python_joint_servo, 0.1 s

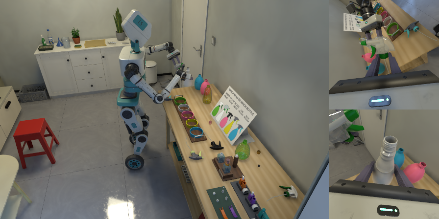R joints 42 12 -37 97 -125 68 -17, 549 80 165, 35 75 -56, 90 -43 0, 72. L joints 40 64 -26 121 -84 67 -64, 462 170 238, 36 -67 -65, -84 8 -54, 31. Torso joints 380. Base. Camera 331 -1999 1239, -1 82 -57, 100 0 -2
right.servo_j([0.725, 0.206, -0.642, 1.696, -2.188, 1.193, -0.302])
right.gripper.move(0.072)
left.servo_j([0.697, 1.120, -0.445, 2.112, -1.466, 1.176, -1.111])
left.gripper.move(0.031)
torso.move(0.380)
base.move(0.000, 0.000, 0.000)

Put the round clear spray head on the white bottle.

right.servo_j([0.727, 0.204, -0.645, 1.696, -2.192, 1.195, -0.299])
right.gripper.move(0.067)
left.servo_j([0.690, 1.126, -0.441, 2.113, -1.462, 1.171, -1.116])
left.gripper.move(0.025)
base.move(0.000, 0.000, -0.048)
